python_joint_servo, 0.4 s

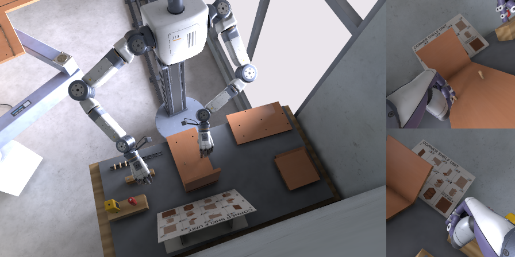R joints 28 72 -50 94 24 -17 60, 599 -428 134, 40 9 -91, 92 -1 40, 0, tips 21 44 80, 17 47 124, 7 44 74, -10 41 66, -23 39 60. L joints 55 8 -94 81 -8 -54 91, 580 -130 65, 36 -22 -91, -87 26 -41, 0, tips 21 -44 81, 17 -49 125, 6 -43 74, -11 -41 66, -22 -39 60. Torso joints 834. Base. Camera 981 -389 1412, -38 20 -90, 45 89 0
right.servo_j([0.497, 1.252, -0.878, 1.647, 0.414, -0.302, 1.042])
right.gripper.move(0.000)
right.move_thumb(0.021, 0.044, 0.080)
right.move_index(0.017, 0.047, 0.124)
right.move_middle(0.007, 0.044, 0.074)
right.move_ring(-0.010, 0.041, 0.066)
right.move_little(-0.023, 0.039, 0.060)
left.servo_j([0.954, 0.141, -1.635, 1.415, -0.136, -0.942, 1.597])
left.gripper.move(0.000)
left.move_thumb(0.021, -0.044, 0.081)
left.move_index(0.017, -0.049, 0.125)
left.move_middle(0.006, -0.043, 0.074)
left.move_ring(-0.011, -0.041, 0.066)
left.move_little(-0.022, -0.039, 0.060)
torso.move(0.834)
base.move(0.000, 0.000, 0.000)

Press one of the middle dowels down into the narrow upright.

right.servo_j([0.505, 1.253, -0.883, 1.647, 0.423, -0.303, 1.036])
right.move_thumb(0.021, 0.044, 0.081)
right.move_index(0.017, 0.047, 0.125)
right.move_ring(-0.010, 0.040, 0.067)
right.move_little(-0.022, 0.038, 0.061)
left.servo_j([0.962, 0.145, -1.630, 1.431, -0.101, -0.959, 1.569])
left.move_index(0.017, -0.047, 0.124)
left.move_middle(0.006, -0.044, 0.074)
left.move_little(-0.023, -0.039, 0.060)
torso.move(0.833)
